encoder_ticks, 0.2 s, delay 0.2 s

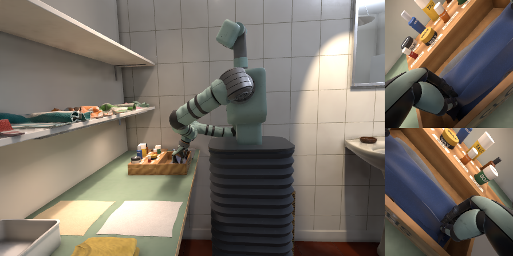R joints -6 27 3 113 53 -91 31, 354 -348 43, -18 -1 -98, 98 5 -18, 0, tips 14 38 103, 18 47 105, 4 44 104. L joints 70 -7 -93 70 68 -93 133, 349 -159 43, -18 -1 -98, -98 -5 18, 0, tips 12 -35 103, 18 -45 105, 3 -44 104. Torso joints 343. Base. Camera 77 1150 438, 14 -98 -14, -99 -14 -4
1977,2357,2078,3329,2656,1012,2395,0,14,38,103,18,47,105,4,44,104,2846,1970,990,2845,2821,993,3567,0,12,-35,103,18,-45,105,3,-44,104,343,0,0,2048

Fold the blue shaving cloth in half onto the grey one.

1962,2348,2078,3326,2625,1074,2363,0,17,64,87,16,26,95,4,36,99,2815,1965,1001,2838,2770,975,3569,0,17,-62,88,16,-24,94,4,-35,99,343,0,0,2048
